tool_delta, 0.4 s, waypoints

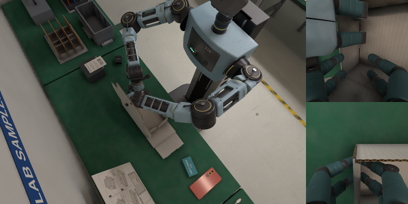R -68 1066 534, 0 100 0, 59 0 -81, 2, tips 19 -8 126, 19 10 129, -19 11 129, -19 -8 127. L -106 1025 460, -28 88 38, 52 47 -71, 44, tips 18 28 131, 19 -32 131, -19 -31 131, -19 28 131. Base. Camera 1102, 2 91 40, 100 -2 0

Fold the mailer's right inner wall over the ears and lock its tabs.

R499501504500500500498t500515493i500464471m500464471r500527484 L500504510498501500486t500501500i500507500m500505501r500500500 B500500500
